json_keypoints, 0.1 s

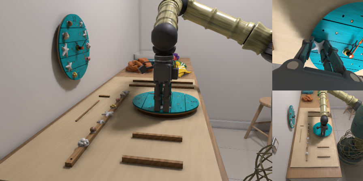R 638 0 58, 0 0 -100, -34 -94 0, 32. Base. Camera 775 708 317, -6 -96 -28, -100 6 -1
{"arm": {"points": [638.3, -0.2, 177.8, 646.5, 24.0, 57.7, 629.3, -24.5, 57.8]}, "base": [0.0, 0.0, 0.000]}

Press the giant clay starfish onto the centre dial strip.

{"arm": {"points": [637.6, -0.6, 168.0, 644.3, 19.8, 48.0, 629.8, -21.0, 48.1]}}
